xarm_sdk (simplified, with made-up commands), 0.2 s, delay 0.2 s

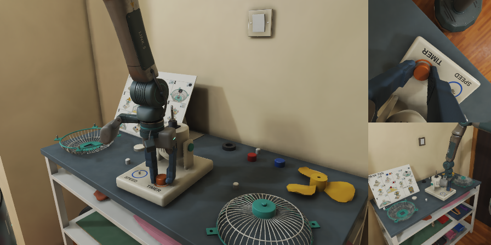R 524 176 53, 0 0 -100, -61 79 0, 32. Base. Camera 183 -455 464, 54 77 -33, 81 -59 -4
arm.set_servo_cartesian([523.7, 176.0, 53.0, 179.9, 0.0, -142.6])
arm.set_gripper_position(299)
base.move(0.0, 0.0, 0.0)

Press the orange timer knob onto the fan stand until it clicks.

arm.set_servo_cartesian([524.5, 176.1, 55.1, 178.8, -0.2, -142.6])
arm.set_gripper_position(0)
base.move(0.1, 0.0, 0.0)
